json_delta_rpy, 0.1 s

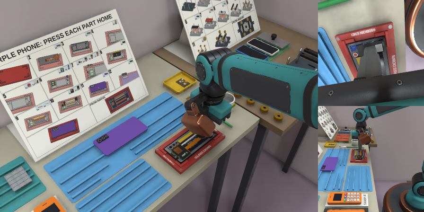R 417 -297 24, 0 0 -100, -93 36 0, 0. Camera 264 336 702, 32 -66 -68, -90 -44 0

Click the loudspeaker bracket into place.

{"arm": {"position": {"x": 2.2, "y": 1.0, "z": 3.7}}}
